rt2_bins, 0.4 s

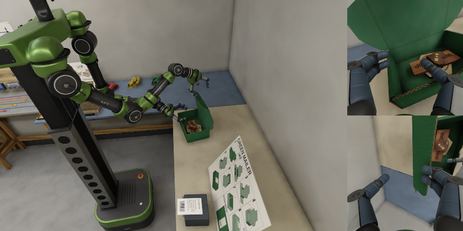R 722 52 305, 40 4 -91, -91 -10 -41, 67, tips 0 -43 142, 12 41 143, -12 42 144. L 617 109 94, 97 -14 -21, -20 -93 -32, 64, tips 0 41 139, 12 -40 141, -12 -40 141. Base. Camera 458 -985 992, 5 77 -63, 99 -14 -10

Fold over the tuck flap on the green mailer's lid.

0 136 129 103 127 143 128 133 128 131 128 128 126 127 128 126 128 128 128 128 128 128 128 121 128 128 129 128 128 128 128 128 128 128 128 128
